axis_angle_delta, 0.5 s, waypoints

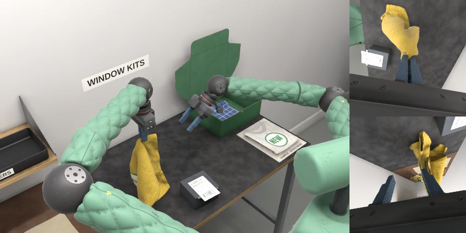R 782 -95 235, 14 70 -70, -98 19 -1, 57. L 752 137 307, 0 0 -100, 100 -5 0, 3. Base. Camera -199 735 1223, 63 -50 -59, -63 -78 -2

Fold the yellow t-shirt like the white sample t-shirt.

right position: 0.0 -0.1 0.0; rotation: -0.77 0.46 0.44 0.7
left position: 2.2 -0.5 8.0; rotation: -0.13 -0.08 -0.99 2.4; gripper: 0.0
base: 0.0 0.0 0.0
